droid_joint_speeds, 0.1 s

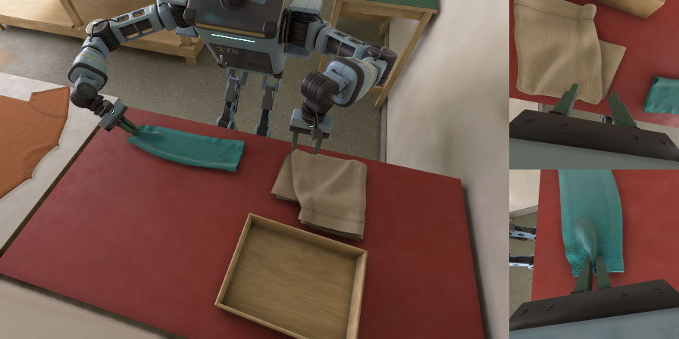R joints 107 61 -81 83 125 -71 -78, 554 -297 22, 0 68 -74, 100 1 1, 8. L joints 133 57 -84 93 91 -99 36, 562 361 175, 14 1 -99, 0 -100 -1, 57. Torso joints 325. Base. Camera 1073 349 833, -50 -15 -85, -28 96 0

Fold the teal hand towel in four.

[0.23, -0.02, -0.06, 0.25, -0.34, -0.04, 0.42, 0.96, 0.00, 0.01, 0.00, 0.01, 0.00, 0.00, 0.00, 0.49, 0.000, 0.000, 0.000, 0.00]
